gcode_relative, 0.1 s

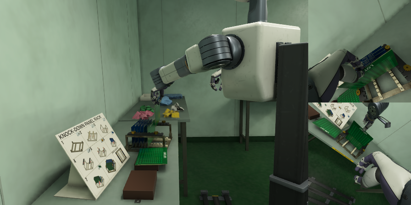R 480 -299 1175, 0 0 -100, 64 77 0, 11, tips 15 34 124, 23 60 125, 6 60 125, -10 40 66, -22 39 59. L 697 27 1101, 5 5 -100, -73 -68 -7, 0, tips 16 -41 124, 24 -53 125, 7 -52 125, -10 -43 56, -22 -42 51. Base. Camera -450 847 1336, 81 -56 -16, -58 -82 -5

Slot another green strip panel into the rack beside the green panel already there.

T1 G91 G1 X0.0 Y0.0 Z0.0 A0.0 B0.0 C0.0 S11.6
T2 G91 G1 X6.3 Y6.6 Z-5.1 A-0.1 B0.5 C-0.9 S0.4
